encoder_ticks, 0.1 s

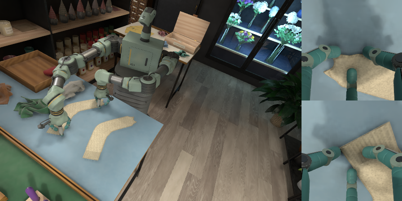R joints 81 28 -80 52 -135 109 -48, 644 -284 15, 0 0 -100, -81 -59 0, 40, tips 0 -28 147, 24 13 146, -24 14 147. L joints 89 -12 -99 89 -120 96 76, 372 -165 15, 0 0 -100, 100 6 0, 39, tips 0 28 147, 24 -14 147, -24 -14 146. Torso joints 283. Base. Camera 1153 143 857, -75 1 -66, -18 96 21
2971,2371,1137,2642,513,3286,1500,40,0,-28,147,24,13,146,-24,14,147,3064,1913,916,3062,682,3145,2909,39,0,28,147,24,-14,147,-24,-14,146,283,0,0,2048

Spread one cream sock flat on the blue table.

2967,2369,1139,2636,516,3282,1498,19,0,-18,142,12,7,141,-10,5,140,3063,1911,913,3060,682,3145,2908,29,0,24,146,20,-11,146,-20,-12,146,283,0,0,2048
